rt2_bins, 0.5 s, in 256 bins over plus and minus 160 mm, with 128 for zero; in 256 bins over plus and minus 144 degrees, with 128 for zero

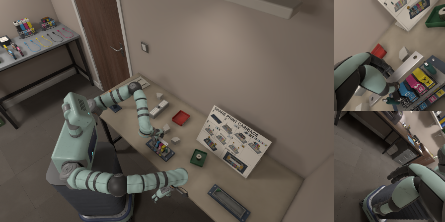R 524 -310 179, 0 1 -100, -96 -30 0, 63, tips 13 2 105, 18 77 106, 3 77 105. L 505 109 123, -1 0 -100, -70 -71 0, 17, tips 13 -25 104, 18 -55 105, 3 -55 105. Base. Camera 551 -714 1314, 1 67 -74, 100 -2 -1

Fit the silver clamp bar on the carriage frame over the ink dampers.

0 127 128 128 128 128 128 56 128 128 128 128 128 128 128 128 128 128 124 122 128 128 128 248 128 128 128 128 128 128 128 128 128 128 128 128
